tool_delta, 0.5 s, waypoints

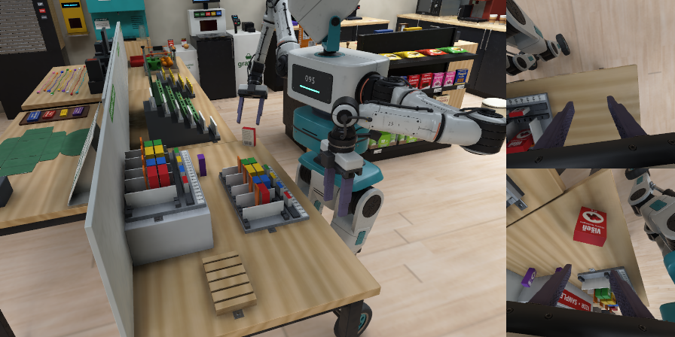R -37 568 1457, -18 75 -63, 96 0 -27, 77. L 206 543 771, 0 100 0, 31 0 -95, 67. Base. Camera 706, -1 49 87, 100 3 0

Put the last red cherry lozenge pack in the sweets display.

R519493488507499508500 L500500500501501500500 B500500500
